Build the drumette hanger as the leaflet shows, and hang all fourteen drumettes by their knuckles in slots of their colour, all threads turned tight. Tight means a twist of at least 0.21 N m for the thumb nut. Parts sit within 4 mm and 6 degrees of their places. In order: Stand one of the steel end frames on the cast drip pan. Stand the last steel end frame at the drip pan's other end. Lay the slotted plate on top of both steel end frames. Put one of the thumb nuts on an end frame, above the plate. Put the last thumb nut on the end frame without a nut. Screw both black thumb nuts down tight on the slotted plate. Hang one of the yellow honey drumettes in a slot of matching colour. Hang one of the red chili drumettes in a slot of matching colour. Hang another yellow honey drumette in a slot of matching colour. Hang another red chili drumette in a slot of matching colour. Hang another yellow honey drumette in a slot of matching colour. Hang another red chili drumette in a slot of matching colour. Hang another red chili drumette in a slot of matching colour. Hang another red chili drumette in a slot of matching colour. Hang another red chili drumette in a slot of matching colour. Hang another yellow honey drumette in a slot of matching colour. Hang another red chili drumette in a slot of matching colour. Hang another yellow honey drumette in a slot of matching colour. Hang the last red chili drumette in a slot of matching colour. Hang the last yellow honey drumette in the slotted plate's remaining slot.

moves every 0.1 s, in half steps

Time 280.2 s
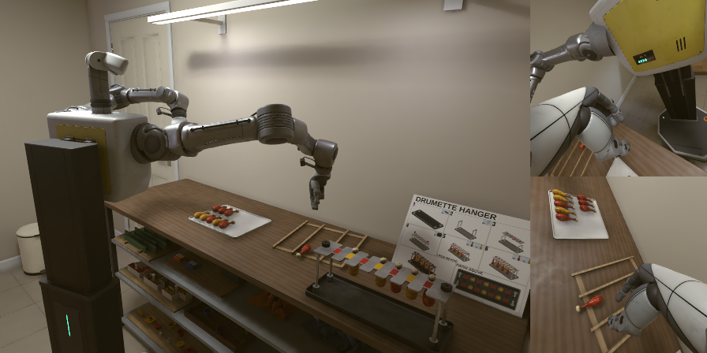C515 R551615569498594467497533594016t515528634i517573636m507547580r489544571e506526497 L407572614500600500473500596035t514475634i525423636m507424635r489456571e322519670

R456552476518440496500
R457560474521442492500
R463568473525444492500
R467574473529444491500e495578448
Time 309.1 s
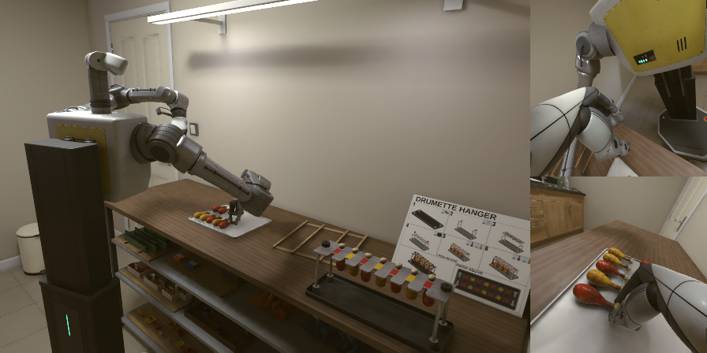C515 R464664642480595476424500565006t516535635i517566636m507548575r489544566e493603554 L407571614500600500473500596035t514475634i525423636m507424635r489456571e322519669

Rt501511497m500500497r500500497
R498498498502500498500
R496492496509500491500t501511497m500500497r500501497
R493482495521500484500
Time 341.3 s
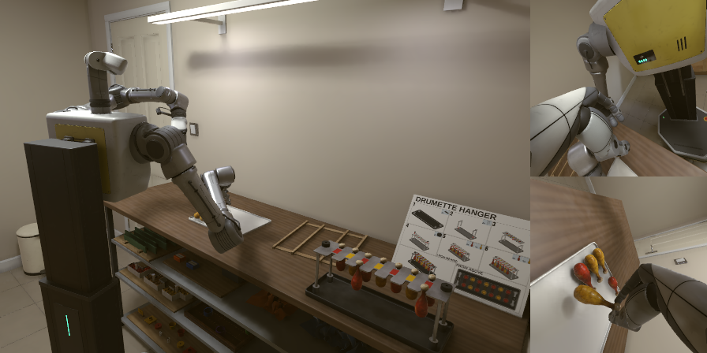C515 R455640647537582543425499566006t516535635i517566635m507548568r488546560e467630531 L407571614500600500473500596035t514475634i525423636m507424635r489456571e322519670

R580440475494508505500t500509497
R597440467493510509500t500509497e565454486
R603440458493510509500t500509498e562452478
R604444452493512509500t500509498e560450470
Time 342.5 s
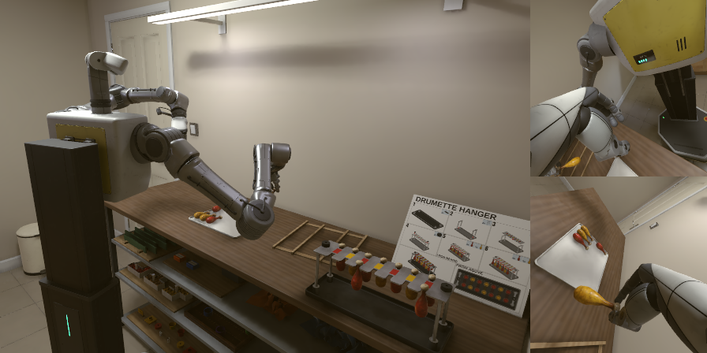C515 R515611611530592527444494582006t516535635i517566635m507548568r488546560e493603504 L407571614500600500473500596035t514475634i525423636m507424635r489456571e322519670

R567482395499516506500t500509497e490480431
R554486389498516504500t500509497e479488428
R545492383498516504500t500509498e471494426
R535498378498516504500t500509498e461498427
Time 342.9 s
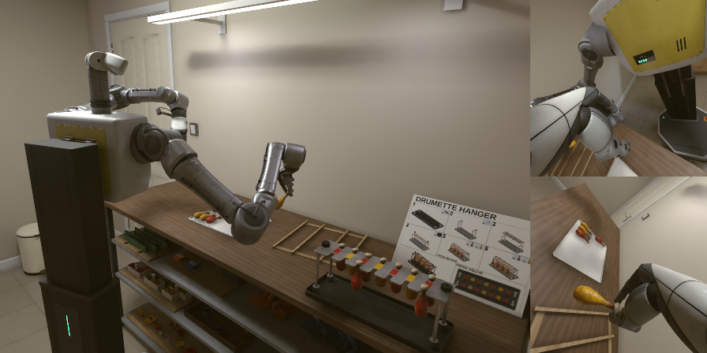C515 R527608588529593523453492588006t516535634i517566635m507548568r488546560e488601488 L407572614500600500473500596035t514475634i525423636m507424635r489456571e322519670

R529504377498516504500t500509498e453502428
R521508376498516502500t500509497
R515510374498516502500t500509497
R508514373498518500500t500509497
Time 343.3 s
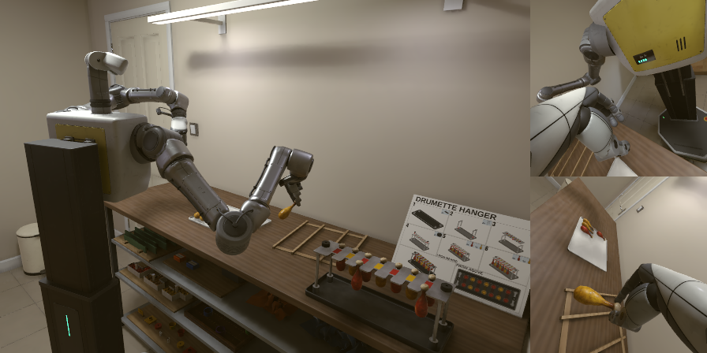C515 R532609562529593521464491593006t516535634i517566635m507548568r488546560e477601473 L407572614500600500473500596035t514475634i525423636m507424635r489456571e322519670

R504516373496518500500t499509498
R500518373496520498500t499509498
R498520374496522498500t499509498e425512451
R494524374498524496500t499509497
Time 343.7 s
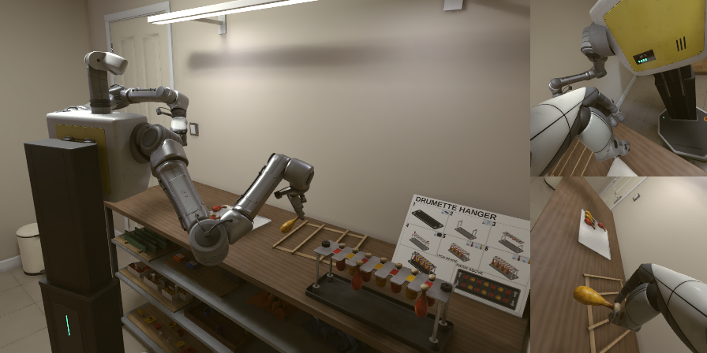C515 R533612536532593515477492597006t516535635i517566635m507548568r488546560e461603460 L407571614500600500473500596035t514475634i525423636m507424635r489456571e322519670

R493524376496526496500t499509497
R493524376495528494500t499509497
R493524376493532495500t499509497
R491526378493538493500t499509497e416514480
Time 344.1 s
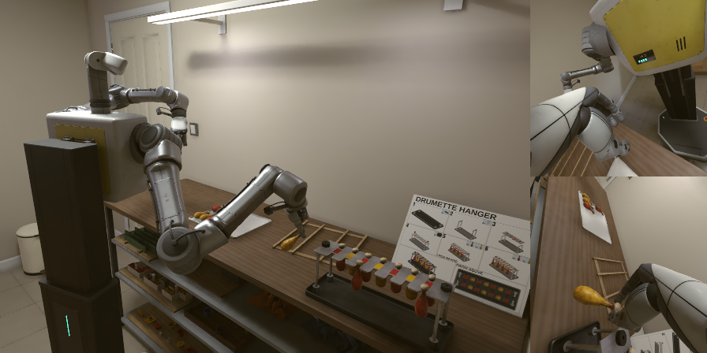C515 R532617510538592506496495600006t516535634i517566635m507548568r488546560e443604452 L407571614500600500473500596035t514475634i525423636m507424635r489456571e322519670

R493526380491544491500t499509498e419520491
R496524390489550489500t499509498e424528503
R503522401487556487500t499509498e437534516
R509520421485560487500t499509497e455544530
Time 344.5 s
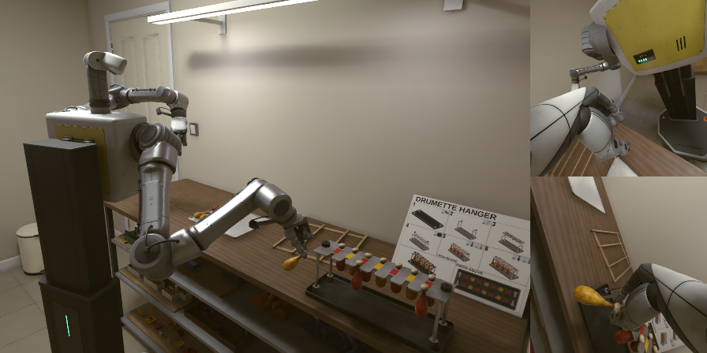C515 R532622486543589486530500595006t516535634i517566635m507548568r488546560e428610452 L407571614500600500473500596035t514475634i525423636m507424635r489456571e322519670

R513516441485562485500t499509497e476552544
R519510462485562485500t499509497e497558558
R522508474485560487500t499509497e516558569
R527506483483560490500t499509498e535558577
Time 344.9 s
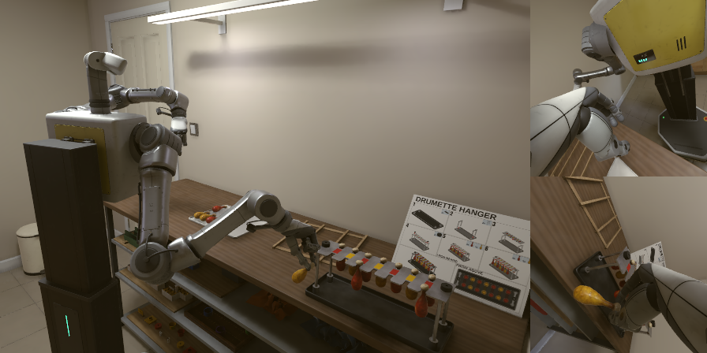C515 R536625475538583460568504573006t516535634i517566635m507548568r488546560e426620463 L407571614500600500473500596035t514475634i525423636m507424635r489456571e322519670

R529504491483562490500t499509498
R532502499483562490500t499509498
R535500507483562490500t499509497
R539498514481560492500t499509497
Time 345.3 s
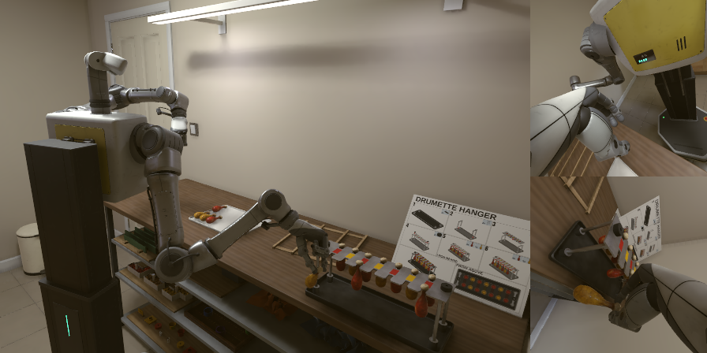C515 R542626472521576438593505537006t516535634i517566635m507548568r488546560e437630479 L407571614500600500473500596035t514475634i525423636m507424635r489456571e322519670

R542496520481560492500t499509497
R545496526481560492500t499509497
R547496530483560494500t499509498
R547494536484552495500t499509498
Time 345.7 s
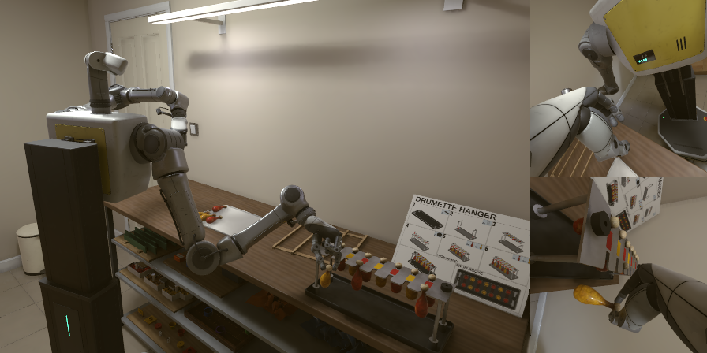C515 R550626475494567426600503495006t516535634i517566635m507548568r488546560e455631496 L407572614500600500473500596035t514475634i525423636m507424635r489456571e322519670

R543492536488542495500t499509498
R533494533492528497500t499509497
R522496526494516499500t499509497
R511496515t499509497
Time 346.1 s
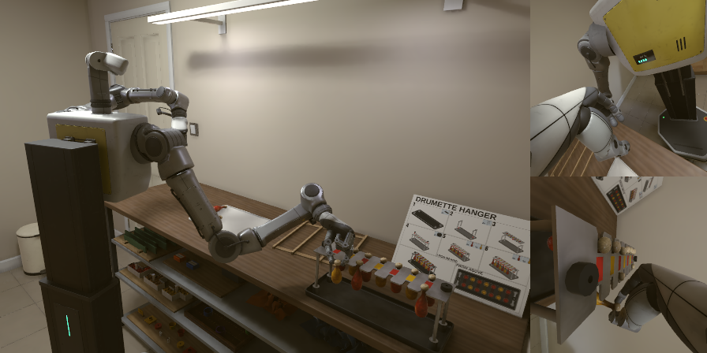C515 R557625482478562425596501473006t516535634i517566635m507548568r488546560e468627507 L407572614500600500473500596035t514475634i525423636m507424635r489456571e322519670

R503496506t499509497
Rt499509498
Rt499509498
R498496500t499509498
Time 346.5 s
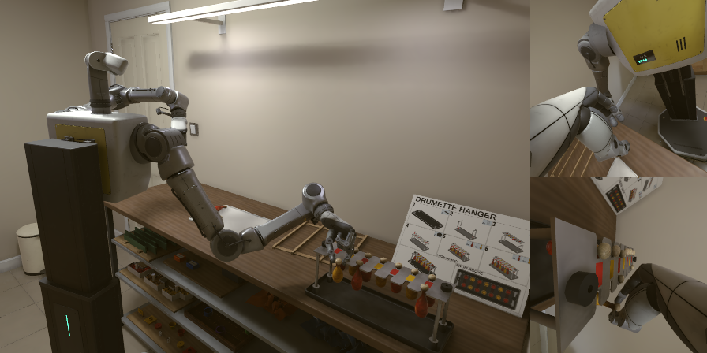C515 R558625483478562424596500472006t516535634i517566635m507548568r488546560e469627508 L407571614500600500473500596035t514475634i525423636m507424635r489456571e322519670

R503494508t499509497
R508492517t499509497
R512492523t499509497
R516494523t498509497
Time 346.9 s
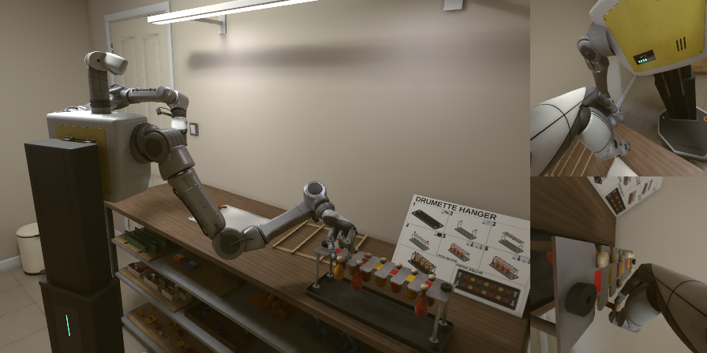C515 R560624486478562424596500472006t516535634i517566635m507548568r488546560e471626510 L407572614500600500473500596035t514475634i525423636m507424635r489456571e322519670

R518496522t498509498
R516500523t498509498
R514502519t498509498
R509504515t499506499i501495499
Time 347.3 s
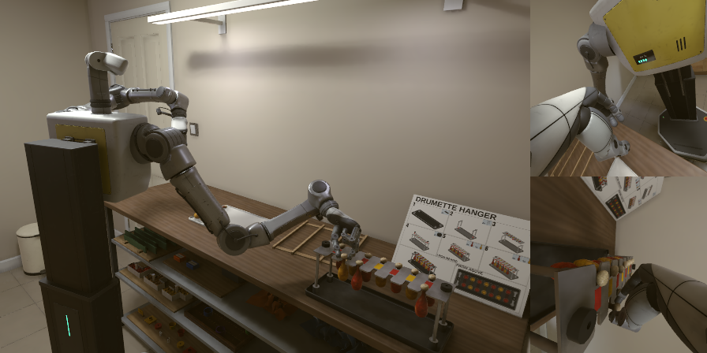C515 R564625490478562424596500472006t516535634i517566635m507548568r488546560e474624514 L407572614500600500473500596035t514475634i525423636m507424635r489456571e322519670

R503502508t499502499i500498499
Rt500499500i500500499
Ri500501500
Rt500499500
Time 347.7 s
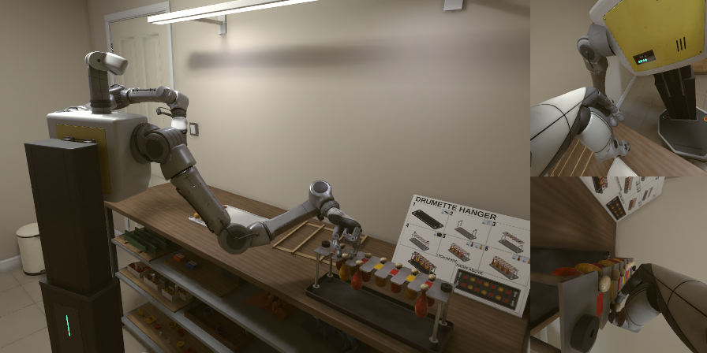C515 R564625491478562424596500472008t516534634i517568635m507548568r488546560e475624514 L407571614500600500473500596035t514475634i525423636m507424635r489456571e322519670

Ri500501500
Rt500497500i500502500
Rt499495500i499504500m500499503r500499503
Rm500500505r500499506
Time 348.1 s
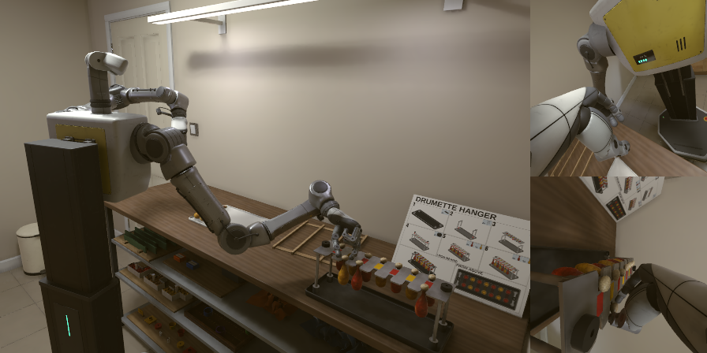C515 R564625491478562424596500472011t516532634i517570635m507548568r488546560e475624514 L407571614500600500473500596035t514475634i525423636m507424635r489456571e322519670

Rm500497506r501499506
Ri500501500m500499507r501499506
Rm500501505r501499505
Rm500501504r500499504
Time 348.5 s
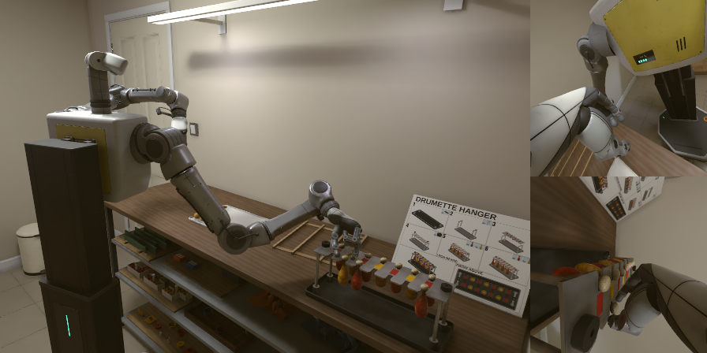C515 R564625491478562424596500472015t515528634i516573636m507546576r489544569e475624514 L407571614500600500473500596035t514475634i525423636m507424635r489456571e322519670

hold
Rm500500502
Rm500500502
hold
R496494500t500499500
R496478502
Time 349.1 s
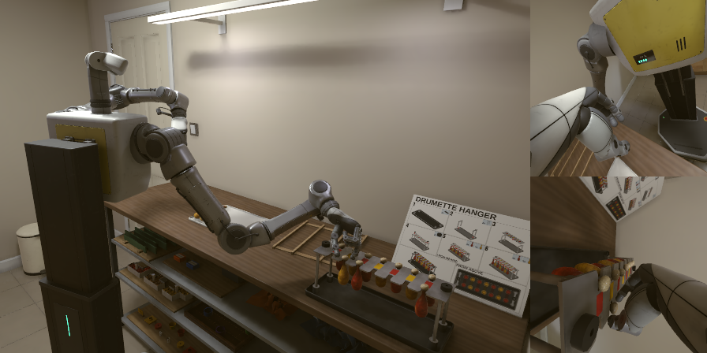C515 R564625492478562424596500472016t515528634i516573636m507546580r489544571e475624514 L407571614500600500473500596035t514475634i525423636m507424635r489456571e322519670

R495460507498496498500
R488458525494488499500
R482468548488480497500
R473478577480470496500
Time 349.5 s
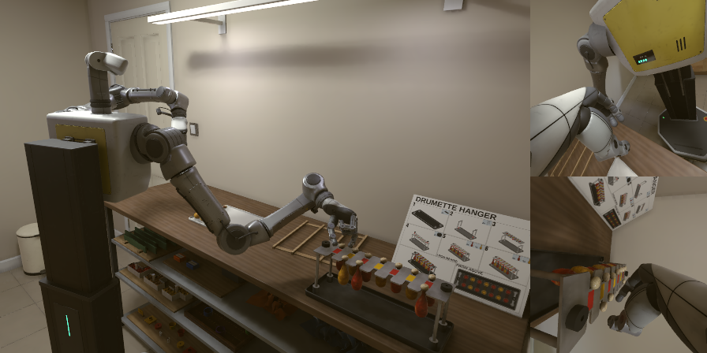C515 R563618499487557419598497483016t515527634i516573636m507546580r489544571e474625515 L407571614500600500473500596035t514475634i525423636m507424635r489456571e322519670

R467484597476460496500
R460490610475450494500
R456494614479446494500e452526480
R454500615483444494500
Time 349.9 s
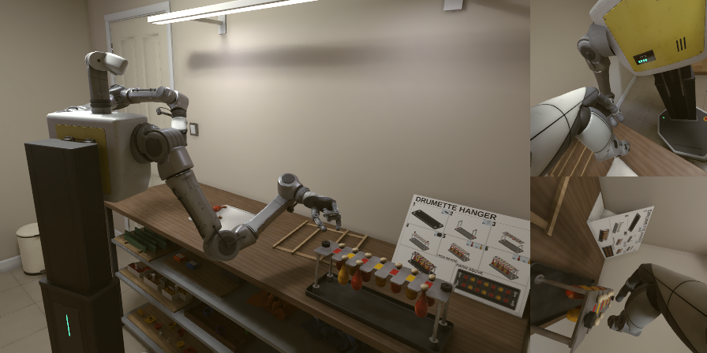C515 R556615522520543412598493519016t515527634i516573636m507546580r489544571e464631512 L407572614500600500473500596035t514475634i525423636m507424635r489456571e322519670

R454502615487442493500
R454508613491440493500
R452512611496440496500
R452518607502440500500e467506465
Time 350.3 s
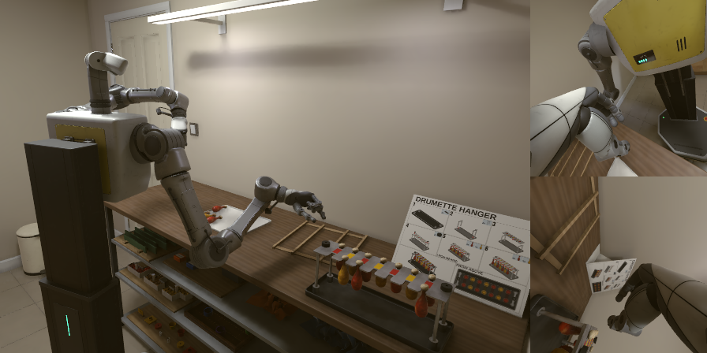C515 R549617546557536426581492558016t515527634i516573636m507546580r489544571e455634507 L407571614500600500473500596035t514475634i525423636m507424635r489456571e322519670

R453522605508438501500e474500460
R455526599513440507500e478498460
R453530597515440513500e485496463
R450534593518442518500e493490465
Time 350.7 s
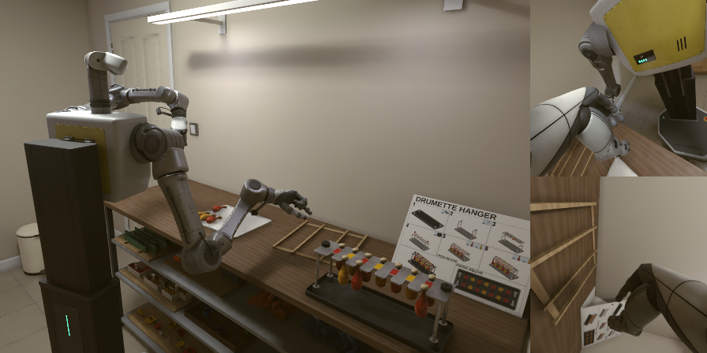C515 R541623568579545458551489585016t515527634i516573636m507546580r489544571e450634500 L407571614500600500473500596035t514475634i525423636m507424635r489456571e322519670

R448536589518444522500e505486465
R446536585519448528500e517482468
R443536584517450535500
R439536584516450539500
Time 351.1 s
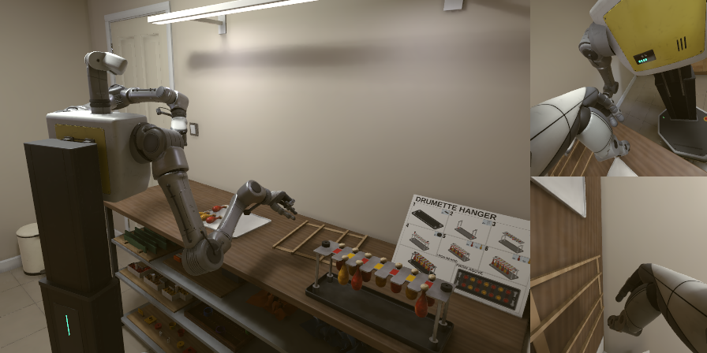C515 R530632588576564493520486597016t515527634i516573636m507546580r489544571e452631494 L407571614500600500473500596035t514475634i525423636m507424635r489456571e322519670

R433534582512452541500
R427532581508454543500
R425530581504456544500
R421526580498458544500
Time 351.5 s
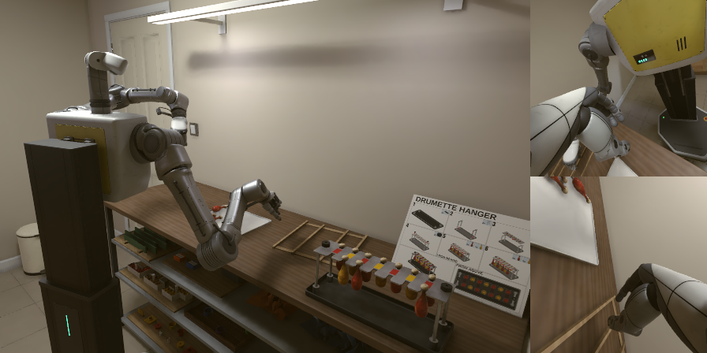C515 R514640606553583517494484598016t515527634i516573636m507546580r489544571e464625493 L407571614500600500473500596035t514475634i525423636m507424635r489456571e322519670

R417522578492460545500
R411518577488462543500
R411516577486462541500
R409514577483462538500e558476589
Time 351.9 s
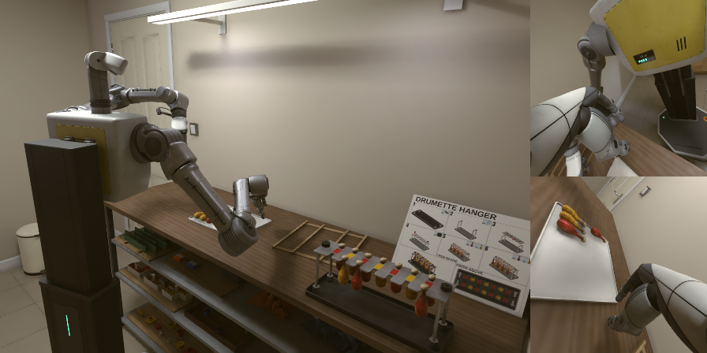C515 R498644621526595520474487596016t515527634i516573636m507546580r489544571e480617503 L407572614500600500473500596035t514475634i525423636m507424635r489456571e322519670

R406512575481462536500e548482604
R402510575479464534500e537486615
R402510573477464530500e525486624
R400510573476462528500e512488633
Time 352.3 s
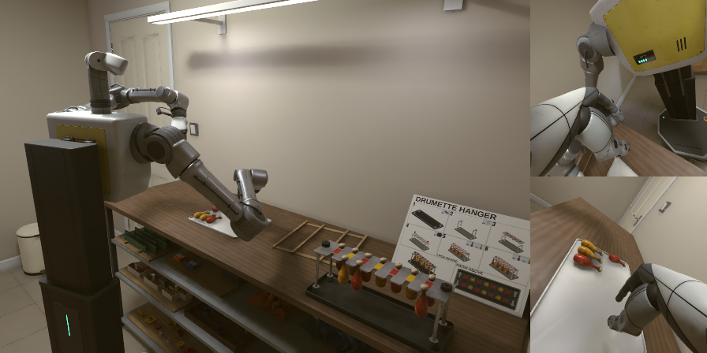C515 R475648638497600506450493586016t515527634i516573636m507546580r489544571e487615525 L407571614500600500473500596035t514475634i525423636m507424635r489456571e322519669

R400510573476462526500e499488639
R402510571476464522500e485490640
R406512567476466518500
R419514556479470514500
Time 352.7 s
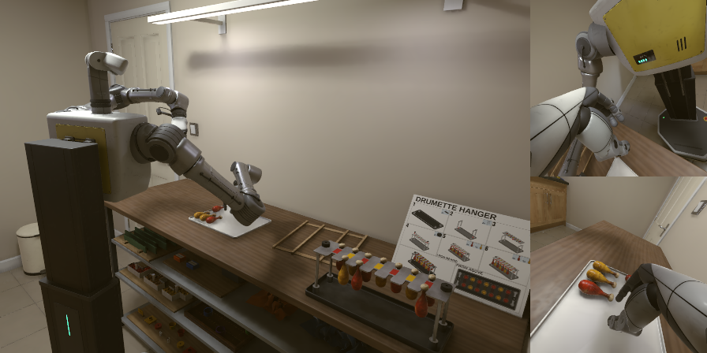C515 R455652652483598486430498571016t515527634i516573636m507546580r489544571e485613553 L407572614500600500473500596035t514475634i525423636m507424635r489456571e322519669

R434514544483476510500
R454516528489484507500
R469518517494492505500
R484512505498496502500
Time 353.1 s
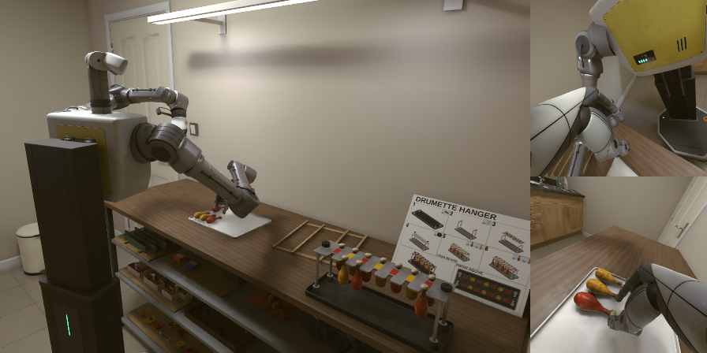C515 R446656657480595477423500564016t515527634i516573636m507546580r489544571e480611567 L407572614500600500474500596035t514475634i525423636m507424635r489456571e322519669

hold
hold
hold
R500516498500504500500
R500534496t501503500i500497500
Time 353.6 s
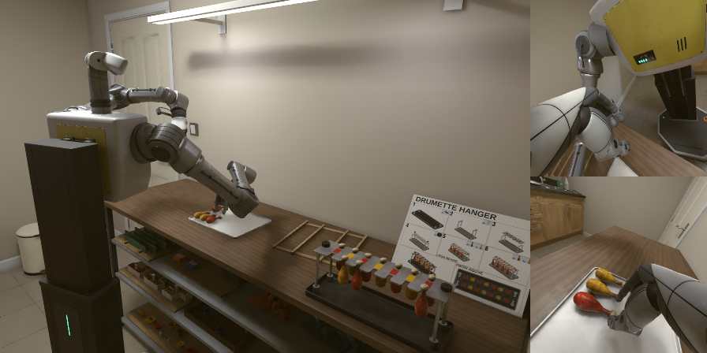C515 R446656657480595477423499563016t515527634i516573636m507546580r489544571e479611568 L407571614500600500473500596035t514475634i525423636m507424635r489456571e322519669

R500540496498504500500t501506500i500494500
R498530498i500494500
R498518498t501505500i501494500
Rt501505500i501494500
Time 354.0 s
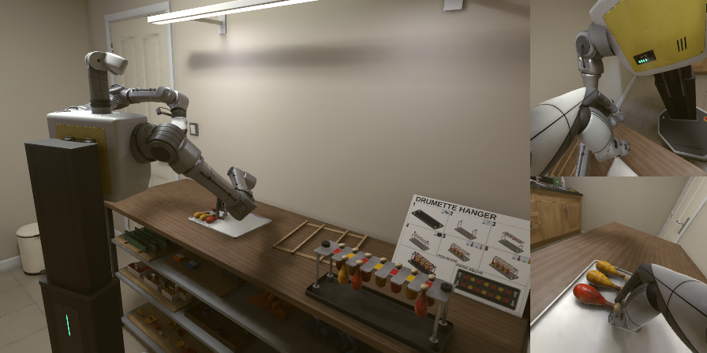C515 R446664657479595476424500565008t516533635i517568636m507546580r489544571e477613567 L407571614500600500473500596035t514475634i525423636m507424635r489456571e322519669

Rt500501499i500497499
Rt500505498i500494498m500500499r500500499
Rt501509497i501491497m500500496r500500497
Rt501509498
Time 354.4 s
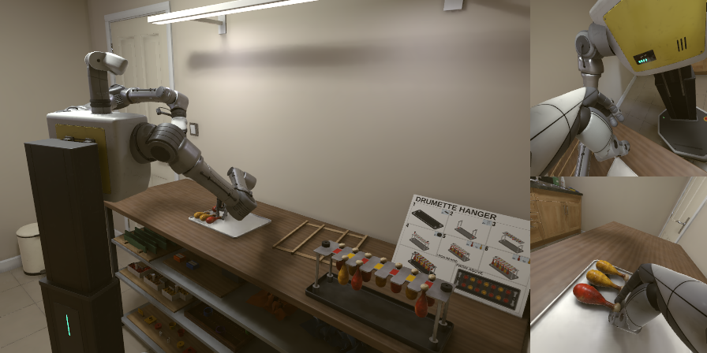C515 R446664657480595476424500565007t516533634i517566635m507547579r489544570e477613567 L407572614500600500473500596035t514475634i525423636m507424635r489456571e322519670

Rt501509498m500500496r500500497
Rt501508498m500500497r500500497
Rm500500497r500500497
Rm500500497r500500497
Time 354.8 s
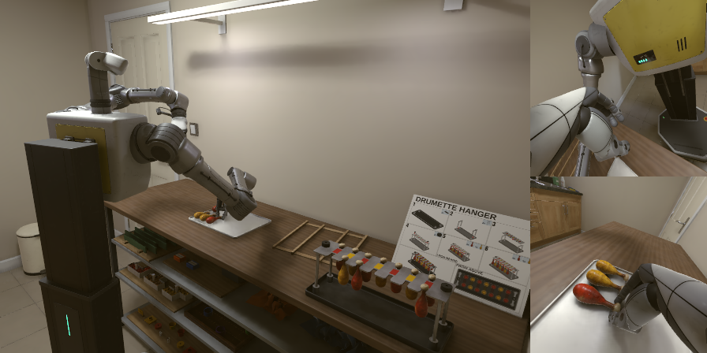C515 R446664657480595476424500565006t516534634i517565635m507547574r489544566e477613567 L407571614500600500473500596035t514475634i525423636m507424635r489456571e322519669

R498498498502500498500
R498490496511500491500t501508498m500500497r500501497
R495482494521500484500
R493470491532500473500t501509498m500500497r500501498
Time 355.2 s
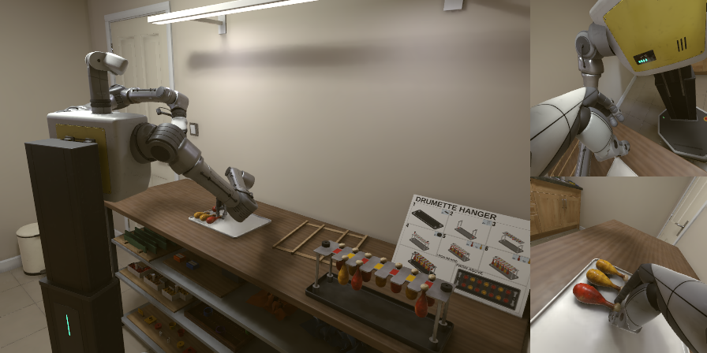C515 R447662657486598483424500565006t516534634i517565635m507547571r489545562e478614564 L407572614500600500473500596035t514475634i525423636m507424635r489456571e322519669

R489462489541500464500
R489460489546500460500t501509498m500501498r500501498
R489462489548498459500e491528441
R489462491547498464500
